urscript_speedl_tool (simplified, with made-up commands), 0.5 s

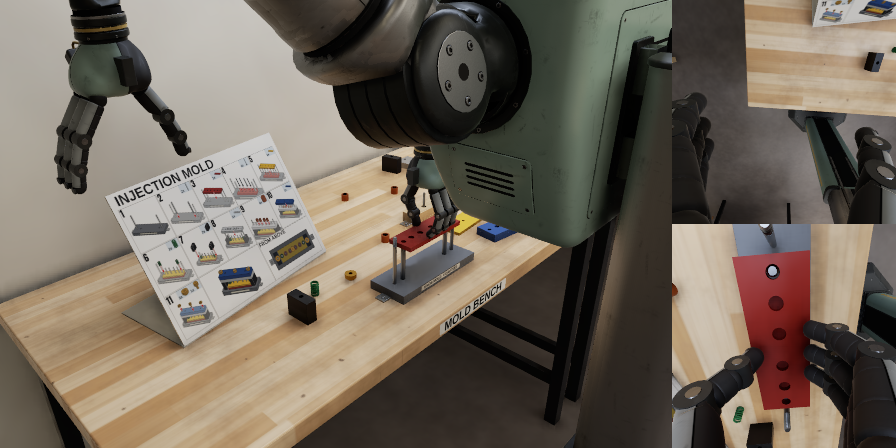R 167 532 1053, 0 100 -2, 69 -2 -72, 36, tips 0 -28 145, 23 25 147, 0 26 147, -23 26 147. L -272 242 687, 0 100 0, 72 0 69, 126, tips 0 76 145, 23 -74 147, 0 -74 147, -23 -74 147. Base. Camera 655, -2 45 89, 100 4 0

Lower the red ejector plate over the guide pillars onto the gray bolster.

right: speedl(in_tool([0.000, -0.003, 0.079, 0.00, 0.00, 0.00]), a=5)
right: rq_move(212)
right: set_thumb([0.000, 0.000, 0.000])
right: set_index([0.000, 0.000, 0.000])
right: set_middle([0.000, 0.000, 0.000])
right: set_ring([0.000, 0.000, 0.000])
left: speedl(in_tool([0.000, 0.000, 0.000, 0.00, 0.00, 0.00]), a=5)
left: rq_move(0)
left: set_thumb([0.000, 0.000, 0.000])
left: set_index([0.000, 0.000, 0.000])
left: set_middle([0.000, 0.000, 0.000])
left: set_ring([0.000, 0.000, 0.000])
set_base([0.000, 0.000, 0.000])
